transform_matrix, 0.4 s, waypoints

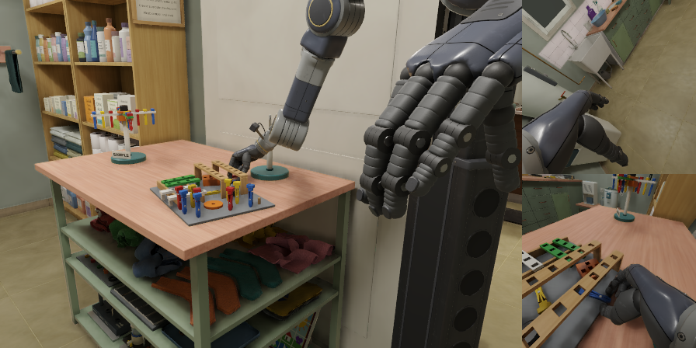R 230 -624 822, 41 27 -87, 55 -84 0, 10, tips 15 29 124, 15 65 125, 7 43 74, -10 40 66, -22 39 59. L 284 405 1130, 0 0 -100, -100 0 0, 96, tips 15 12 123, 21 -106 124, 4 -106 125, -13 -107 122, -28 -104 102. Base. Camera 486 626 1215, -26 -92 -28, -96 27 0
right matrix: 0.727 0.549 0.413 0.230 0.476 -0.836 0.274 -0.624 0.496 -0.003 -0.869 0.822; gripper: 0.010; thumb: 0.015 0.029 0.124; index: 0.015 0.065 0.125; middle: 0.007 0.043 0.074; ring: -0.010 0.040 0.066; little: -0.022 0.039 0.059
left matrix: 0.001 -1.000 -0.002 0.284 -1.000 -0.001 -0.002 0.405 0.002 0.002 -1.000 1.130; gripper: 0.096; thumb: 0.015 0.012 0.123; index: 0.021 -0.106 0.124; middle: 0.004 -0.106 0.125; ring: -0.013 -0.107 0.122; little: -0.028 -0.104 0.102
base: 0.000 0.000 0.000

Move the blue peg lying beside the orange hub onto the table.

right matrix: 0.727 0.549 0.413 0.230 0.475 -0.836 0.274 -0.624 0.496 -0.004 -0.869 0.822; gripper: 0.001; thumb: 0.015 0.035 0.124; index: 0.016 0.058 0.125; middle: 0.007 0.044 0.074; ring: -0.010 0.040 0.065; little: -0.021 0.039 0.059
